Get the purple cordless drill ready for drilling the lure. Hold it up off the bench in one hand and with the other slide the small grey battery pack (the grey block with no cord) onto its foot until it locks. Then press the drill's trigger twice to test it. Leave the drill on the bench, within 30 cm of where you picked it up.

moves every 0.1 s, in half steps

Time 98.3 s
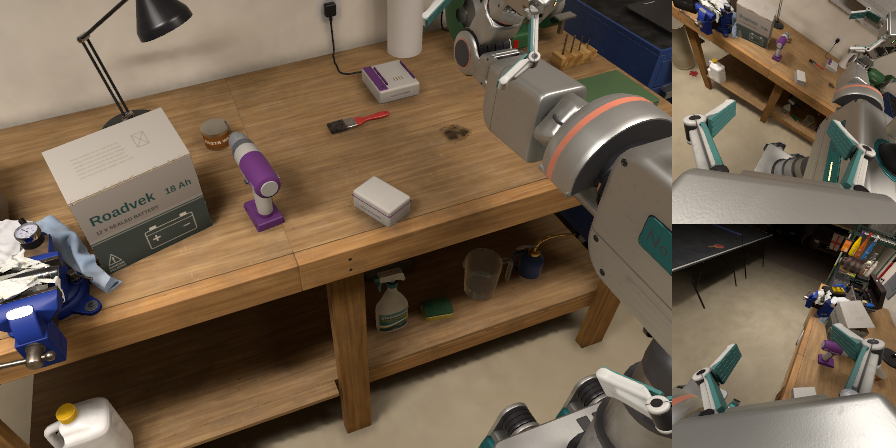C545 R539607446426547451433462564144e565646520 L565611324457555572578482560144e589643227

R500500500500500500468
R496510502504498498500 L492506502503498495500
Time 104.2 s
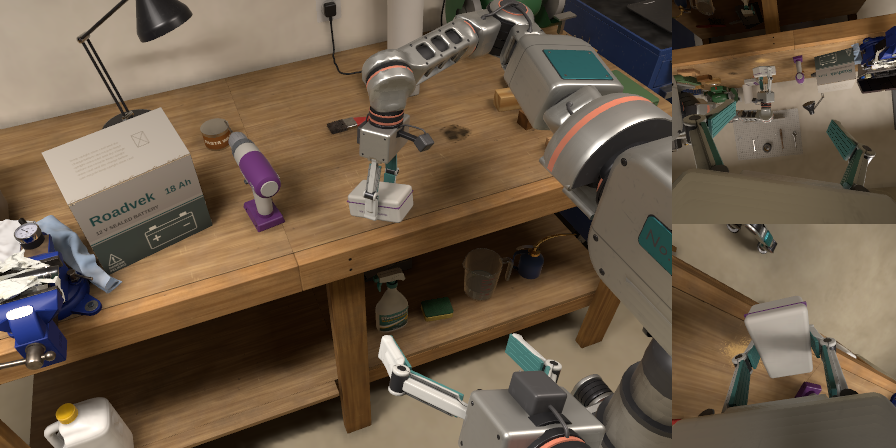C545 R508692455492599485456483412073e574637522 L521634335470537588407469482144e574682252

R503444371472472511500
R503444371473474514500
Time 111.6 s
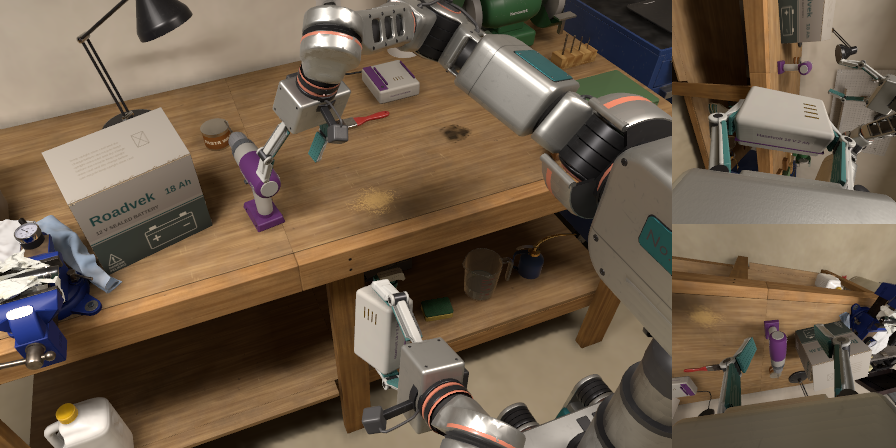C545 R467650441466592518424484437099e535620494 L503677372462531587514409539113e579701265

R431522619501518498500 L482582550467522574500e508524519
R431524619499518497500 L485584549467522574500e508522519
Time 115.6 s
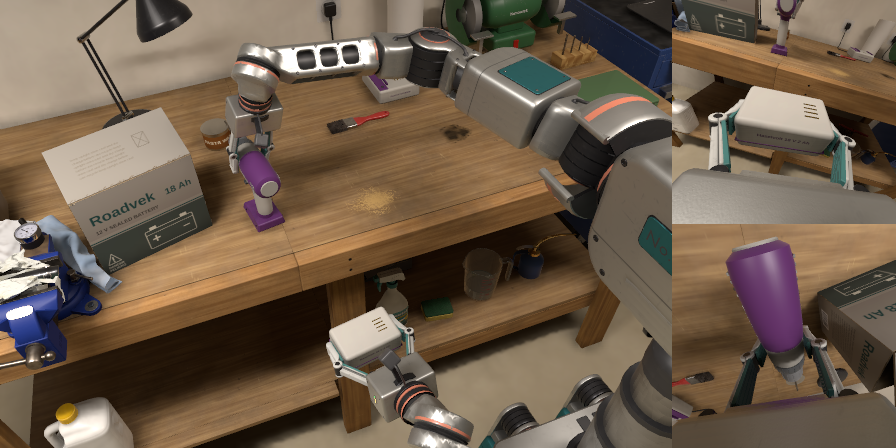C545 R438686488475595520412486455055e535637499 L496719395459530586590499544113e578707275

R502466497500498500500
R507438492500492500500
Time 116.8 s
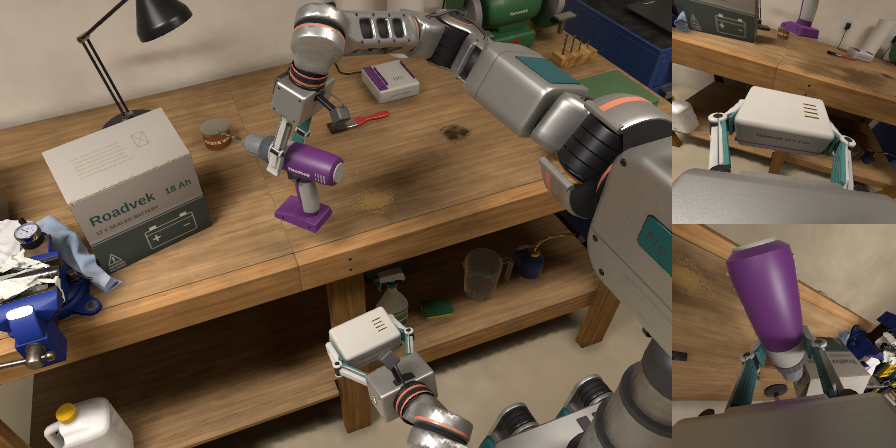C545 R465662456467594503452486413055e544632507 L496719395459530586590499544113e578707275

R580488397498452499500
R579492396499450497500
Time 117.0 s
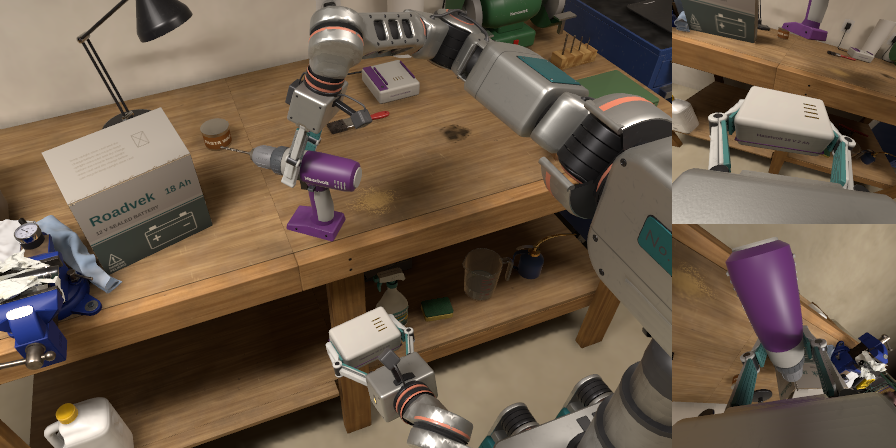C545 R472662448467594499466486407055e545632507 L496719395459530586590499544113e578707275

R579498396499450497500
R577504395499448497500
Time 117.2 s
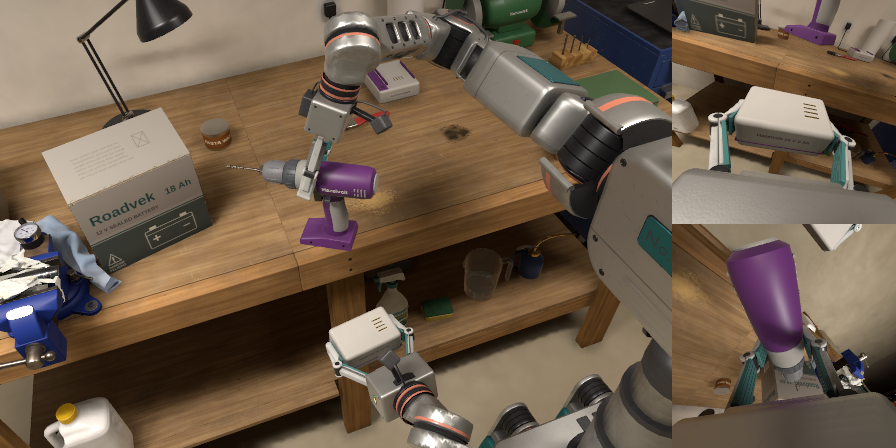C545 R478662439468594494480487403055e545632507 L496719395459530586590499544113e578707275

R575512394500448500500
R573518394498448499500
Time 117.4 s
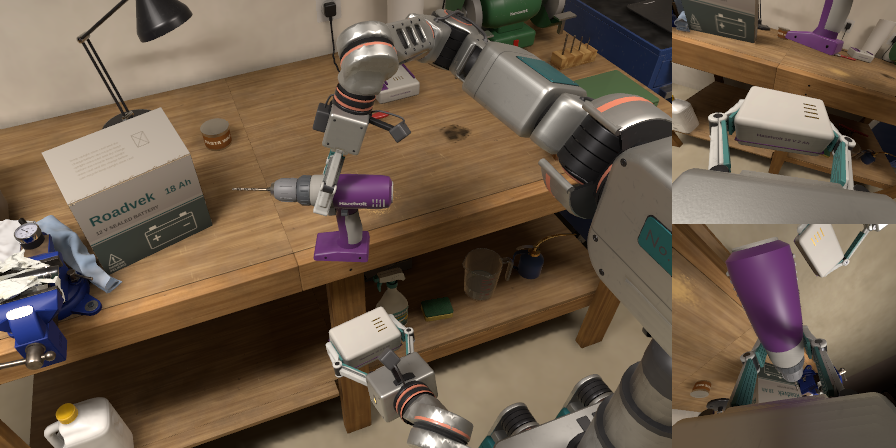C545 R484664430469594489495487401055e544632506 L496719395459530586590499544113e578707275

R571522393498448499500
R569524392499448497500
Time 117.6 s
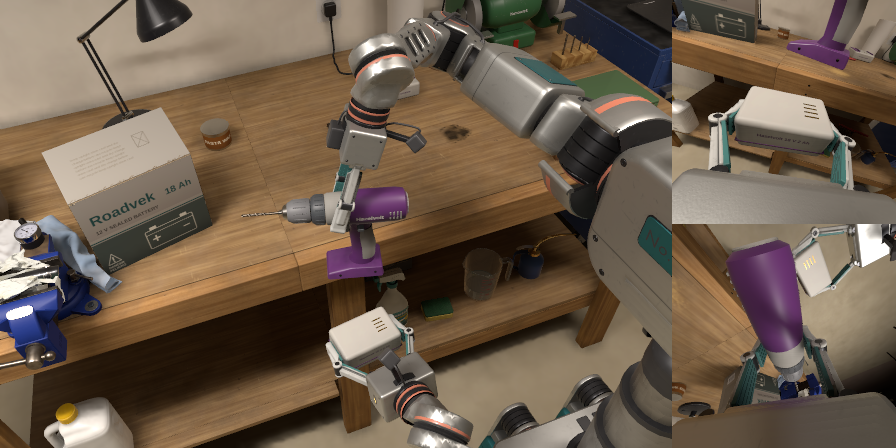C545 R490666421471594484510487401055e542632505 L496719395459530586590499544113e578707275

R568522394501450498500
R567520396501454498500
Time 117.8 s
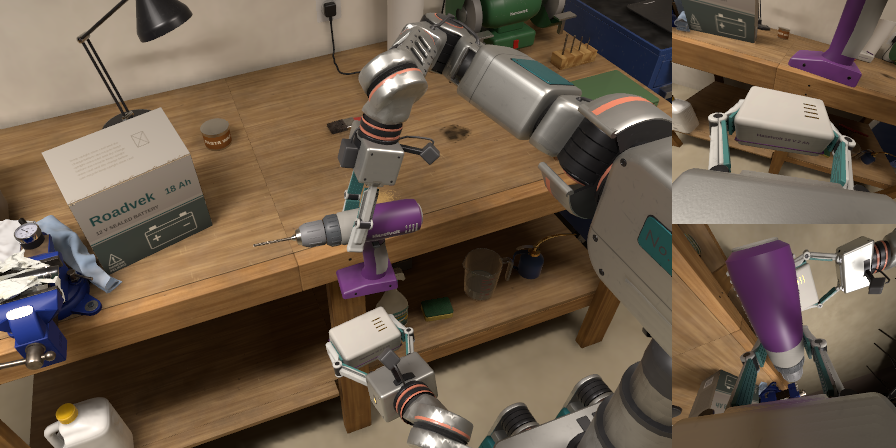C545 R494668414473594481521487403055e539631502 L496719395459530586590499544113e578707275

R565514404499460497500
R558508416499468497500
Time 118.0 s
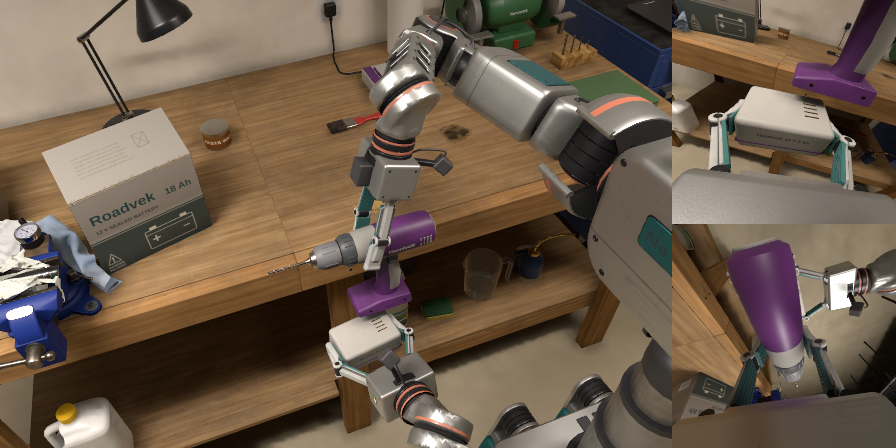C545 R501670403476595478535487407055e535631498 L496719395459530586590499544113e578707275

R545502436498478499500
R533496457500486500500
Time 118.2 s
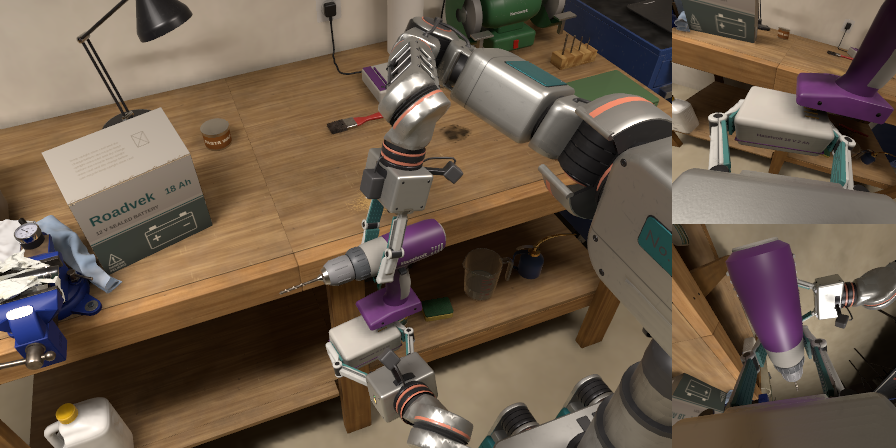C545 R504671398478595476541487410055e532630495 L496719395459530586590499544113e578707275

R520494475
hold
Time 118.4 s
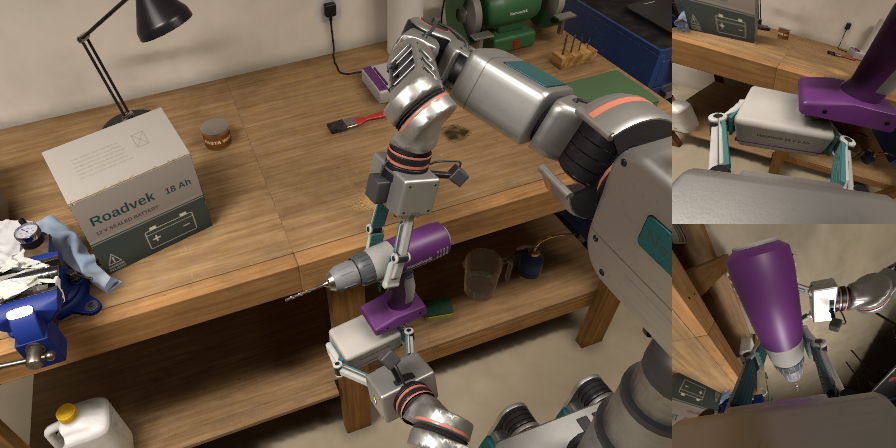C545 R506671396478595476543487410055e531629493 L496719395459530586590499544113e578707275

R505494496
hold
hold
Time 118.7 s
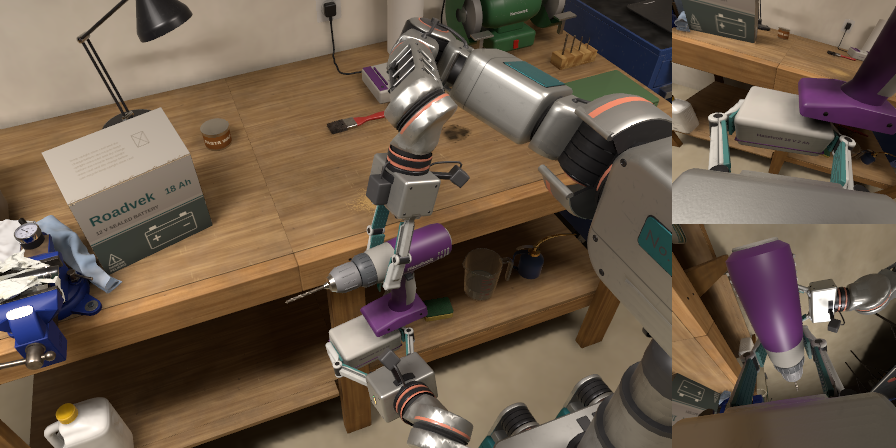C545 R506671396478595476543487411055e531629493 L496719395459530586590499544113e578707275

hold
L511490504501500503500
L522482511500500504500
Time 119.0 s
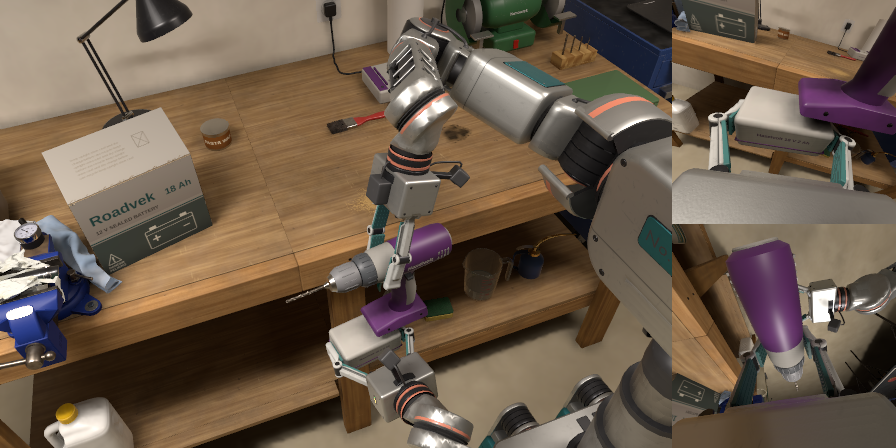C545 R506671396478595476543487411055e531629493 L496719395458529586590499544113e579707275

L535478519
L543480521
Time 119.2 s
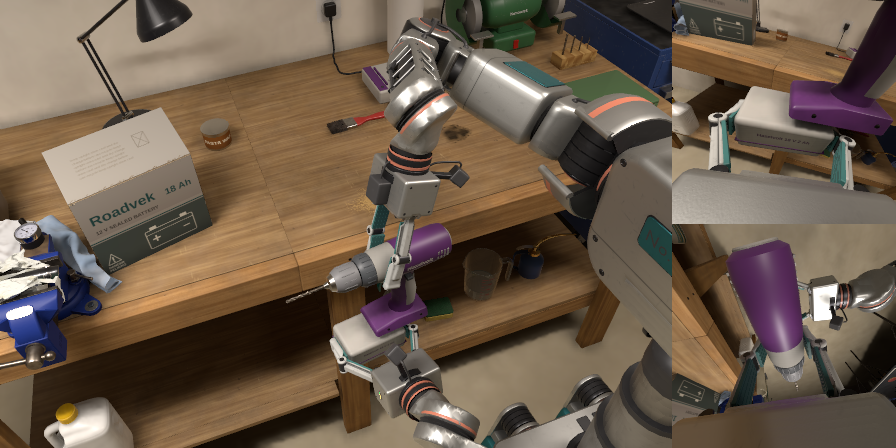C545 R506671396478595476543487411055e531629493 L499717396458529586590501544113e579707275

L548486522
L547490519
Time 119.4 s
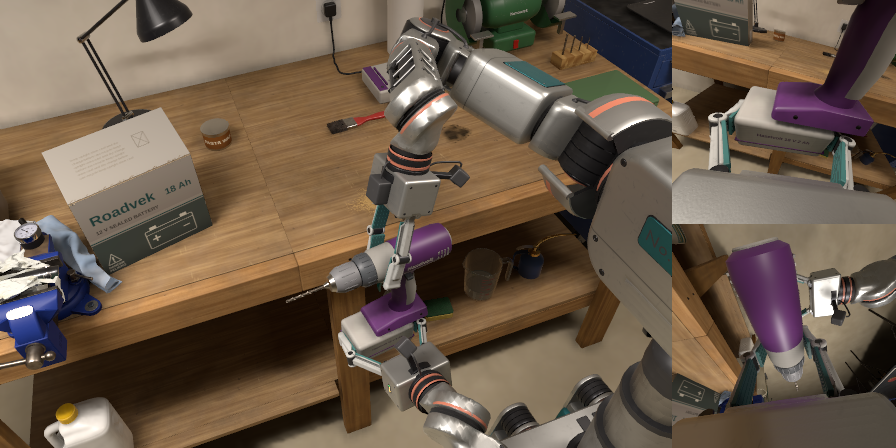C545 R506671396478595476543487411055e531629493 L503716398458529586590501544113e581709275

L543494518
L536496517
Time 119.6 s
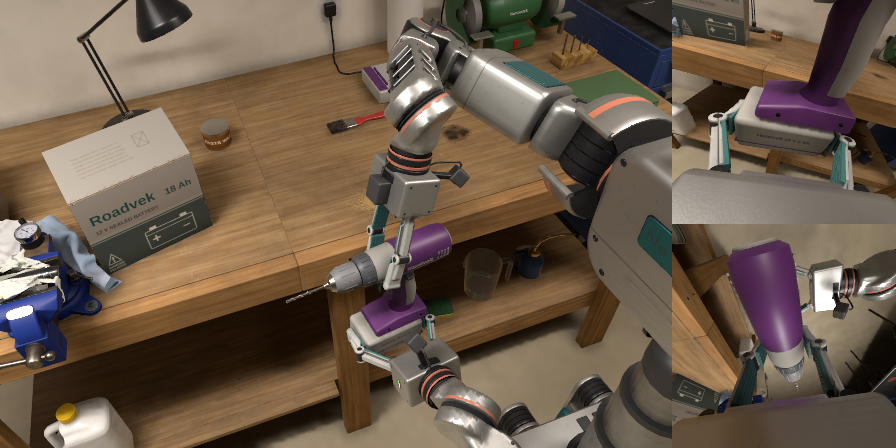C545 R506671396478595476543487411055e531629493 L506715400458529586590501544113e582711276

L524496514500502500500
L511498509
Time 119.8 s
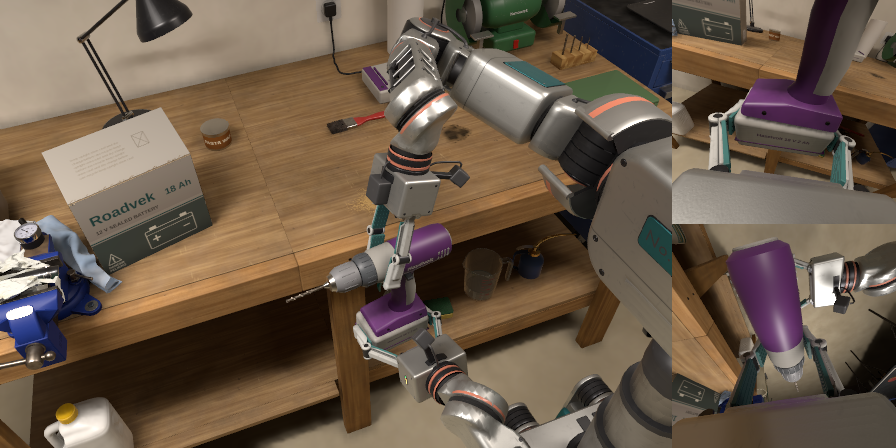C545 R506671396478595476543487411055e531629493 L509715401458529586590501544113e583712277

L501496503
L496494500
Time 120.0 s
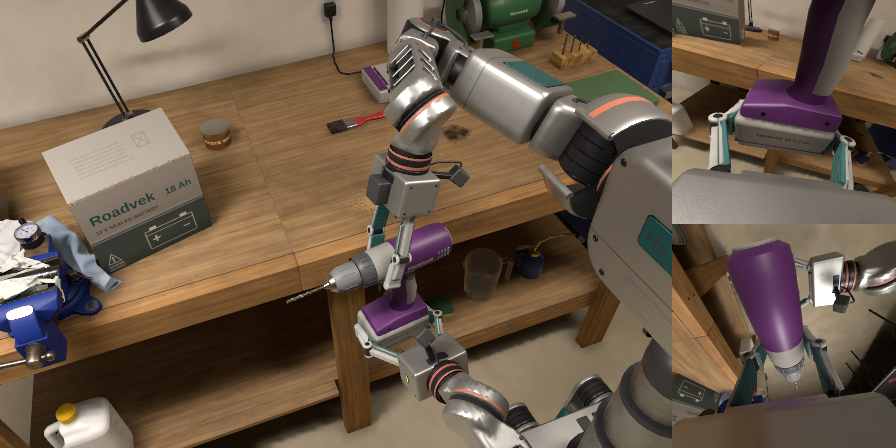C545 R506671396478595476543487410055e531629493 L509715402458529586590501543113e583712277

L497486498
L501478498
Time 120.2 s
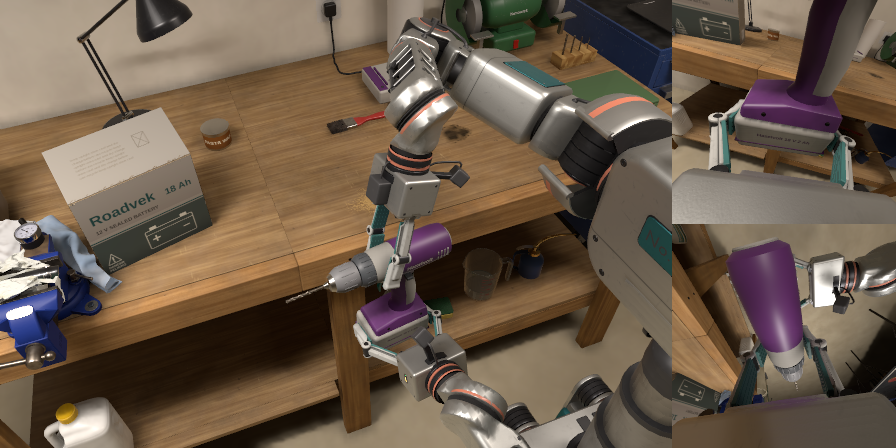C545 R506671396478595476543488411055e531629493 L509715402459529586590501543113e582711277

R503494499499500497500 L503472499
R503498499 L503468499
